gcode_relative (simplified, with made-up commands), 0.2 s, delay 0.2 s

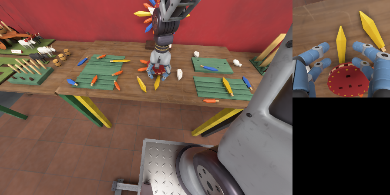R 722 171 918, 1 0 -100, 16 99 0, 44, tips 19 -30 146, 18 30 146, -18 31 146, -18 -30 147. Base. Camera 306 197 1299, 56 6 -83, 10 -100 0

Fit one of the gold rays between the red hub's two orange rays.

G91 G1 X3.7 Y-0.3 Z-26.4 A-1.0 B0.4 C0.1 S36.5
M100 (thumb) 0.0 4.0 -0.5
M100 (index) 0.0 -6.5 -1.5
M100 (middle) 0.0 -7.1 -1.5
M100 (ring) 0.0 7.4 -1.6
